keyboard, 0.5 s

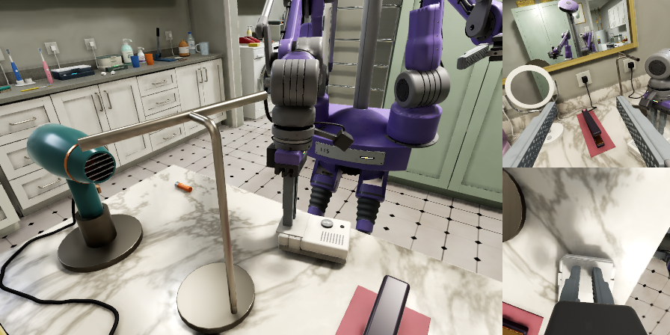R 58 336 431, -2 100 -10, 34 10 93, 15. L 343 72 419, -76 7 -65, -64 14 76, 80. Camera 1205, -2 47 88, 100 4 0

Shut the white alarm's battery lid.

R> d5 r67 w28 k13 j2 z58
